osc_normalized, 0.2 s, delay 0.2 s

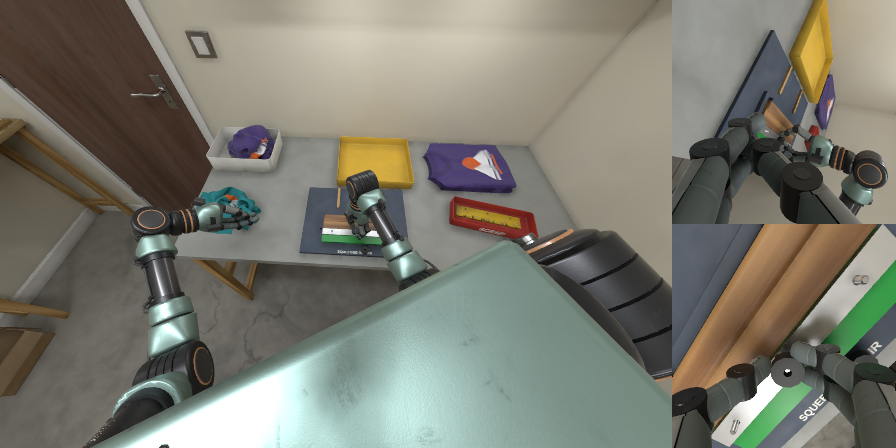R 464 -271 856, 0 0 -100, -98 -20 0, 18, tips 0 -18 144, 12 13 145, -12 21 147. L 573 36 1008, 18 -85 -50, 10 -49 87, 0, tips 0 -27 139, 12 -23 156, -12 -19 154. Base. Camera 117 -30 1554, 48 -22 -85, -42 -91 0

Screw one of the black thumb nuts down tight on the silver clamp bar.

[0.000, 0.000, 0.000, 0.000, 0.000, 0.000, 0.41, 0.000, -0.032, 0.007, 0.000, 0.054, 0.006, 0.000, 0.007, 0.000, -0.001, 0.002, 0.001, 0.000, 0.000, 0.000, 1.00, 0.000, 0.008, 0.005, 0.000, -0.004, 0.006, 0.000, 0.000, 0.000, 0.000, 0.000, 0.000]
